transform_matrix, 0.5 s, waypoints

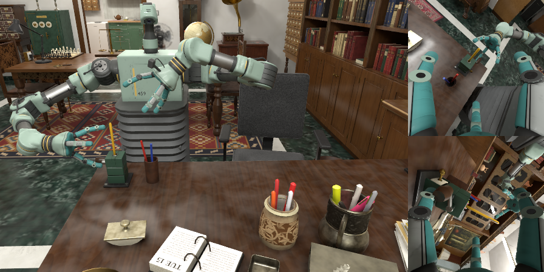R 428 -162 131, 1 100 -5, -1 5 100, 142, tips 0 -82 146, 71 41 147, -71 41 147. L 428 20 297, 18 -72 -67, -34 -69 64, 142, tips 0 82 147, 72 -41 147, -71 -41 147. Camera 1396 204 607, -91 2 -42, 2 100 0
right matrix: -1.000 -0.005 0.008 0.428 0.008 0.054 0.999 -0.162 -0.005 0.999 -0.054 0.131; gripper: 0.142; thumb: 0.000 -0.082 0.146; index: 0.071 0.041 0.147; middle: -0.071 0.041 0.147
left matrix: 0.925 -0.336 0.178 0.428 -0.112 -0.687 -0.718 0.020 0.363 0.644 -0.673 0.297; gripper: 0.142; thumb: 0.000 0.082 0.147; index: 0.072 -0.041 0.147; middle: -0.071 -0.041 0.147

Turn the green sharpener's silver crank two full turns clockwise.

right matrix: -1.000 -0.002 0.005 0.432 0.005 0.052 0.999 -0.162 -0.002 0.999 -0.052 0.191; thumb: 0.000 -0.082 0.147
left matrix: 0.925 -0.335 0.178 0.427 -0.111 -0.688 -0.718 0.020 0.363 0.644 -0.673 0.297; thumb: 0.000 0.081 0.147; index: 0.071 -0.040 0.147; middle: -0.070 -0.040 0.147
